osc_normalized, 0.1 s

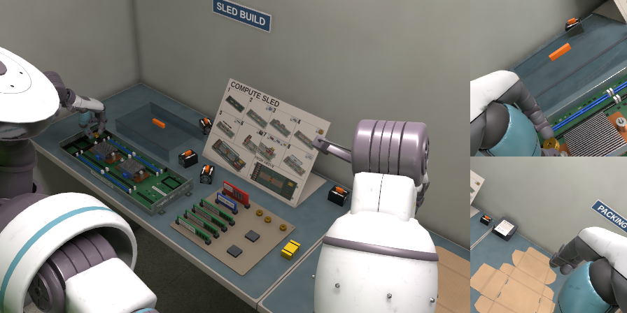R 429 -544 532, 0 0 -100, 100 0 0, 119, tips 21 -14 152, 30 130 154, 6 130 155. L 606 611 79, 0 0 -100, -100 0 0, 5, tips 21 -40 153, 24 -77 154, 9 -55 79. Base. Camera -206 -756 1133, 60 52 -60, 67 -75 2

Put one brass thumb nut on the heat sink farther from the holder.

[0.000, 0.000, 0.000, 0.000, 0.000, 0.000, -1.00, 0.000, 0.000, 0.000, 0.000, 0.000, 0.000, 0.000, 0.000, 0.000, -0.001, 0.001, -0.005, 0.000, 0.000, 0.000, 1.00, 0.000, 0.000, 0.000, 0.000, 0.000, 0.000, 0.000, 0.000, 0.000, 0.000, 0.000, 0.000]
